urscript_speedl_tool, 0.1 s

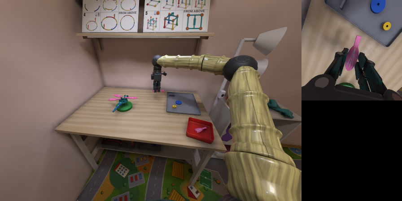R 52 397 786, 0 100 -1, 12 -1 -99, 31. Base. Head -19 33. Camera 531, 0 55 84, 100 0 0

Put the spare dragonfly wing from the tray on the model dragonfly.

speedl(in_tool([-0.165, 0.024, -0.027, -0.03, 0.07, -1.88]), a=5)
rq_move(255)
set_base([0.000, 0.000, 0.00])
set_head([0.00, 0.00])
